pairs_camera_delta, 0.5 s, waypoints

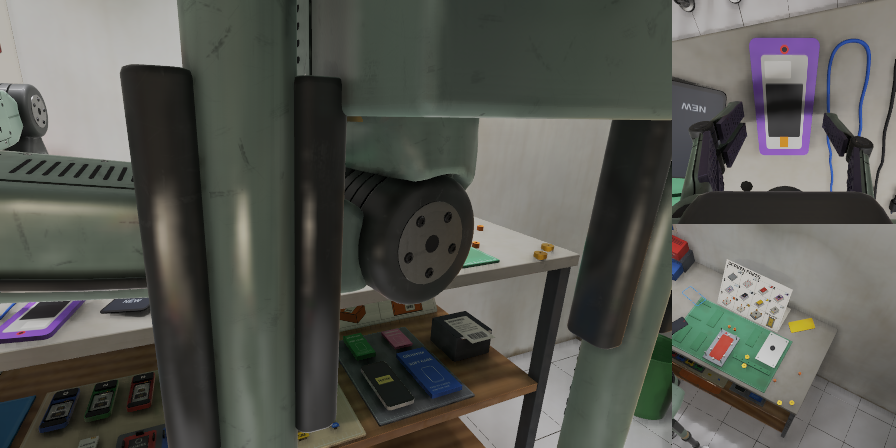R -426 91 540, -1 96 27, -98 4 -20, 88. Base. Camera 284, 1 -96 -28

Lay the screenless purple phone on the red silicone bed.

position x=+0 y=+24 z=+3 rotation rx=+0.1 ry=-0.7 rz=-0.2 | base forward=+0 left=+0 turn_left=+0.0
